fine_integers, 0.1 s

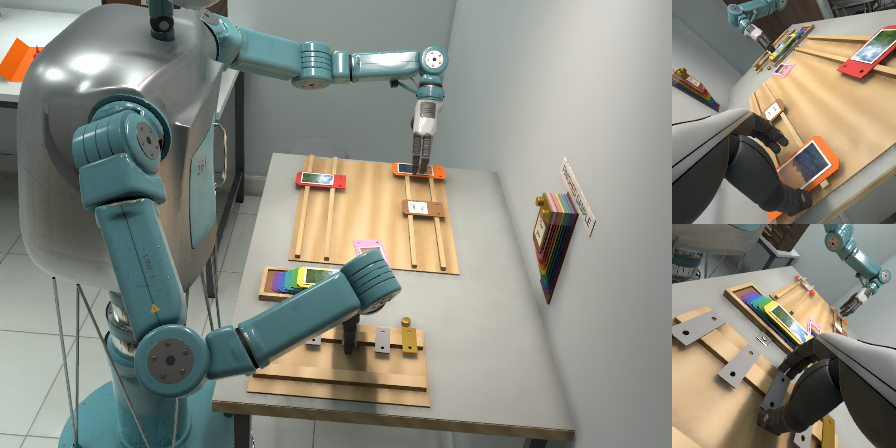R 425 -227 18, 0 1 -100, -2 100 1, 56, tips 15 11 124, 21 82 126, 4 81 125. L 560 348 40, 0 0 -100, -1 100 0, 65, tips 15 -6 124, 21 -87 126, 4 -87 125. Base. Camera 390 -1080 808, 0 83 -56, 100 5 7
42546,-22691,1802,-243,31391,145,5567,1544,1078,12442,2100,8157,12563,446,8132,12537,56007,34818,3997,234,-31388,52,6535,1494,-648,12387,2091,-8710,12570,406,-8655,12509,0,0,0

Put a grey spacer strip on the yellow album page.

42544,-22695,2100,-242,31392,143,4067,1543,1527,12441,2099,8010,12560,443,8074,12525,56007,34818,3996,234,-31388,52,6577,1510,-599,12387,2087,-8729,12569,412,-8645,12513,-1,2,0
